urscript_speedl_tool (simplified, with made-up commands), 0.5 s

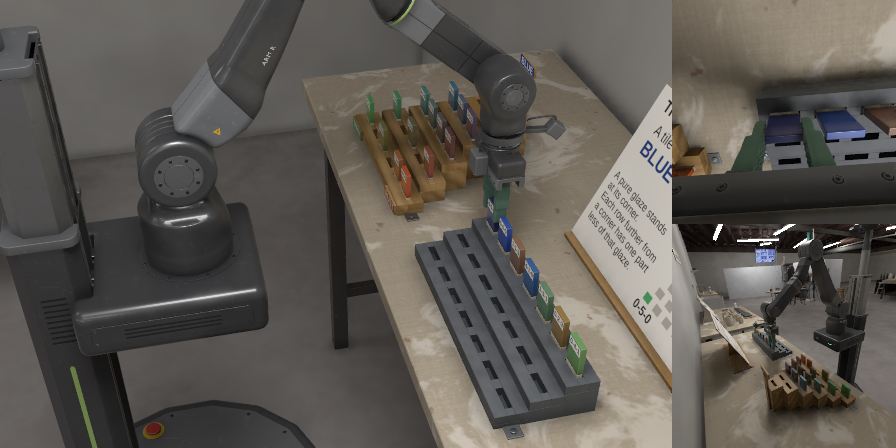R 238 880 1228, 0 100 0, 21 0 -98, 35. Base. Camera 1802, -2 59 80, 100 3 0

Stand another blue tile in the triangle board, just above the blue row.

speedl(in_tool([0.002, -0.006, -0.067, 0.00, 0.00, 0.00]), a=5)
rq_move(254)
set_base([0.000, 0.000, 0.000])
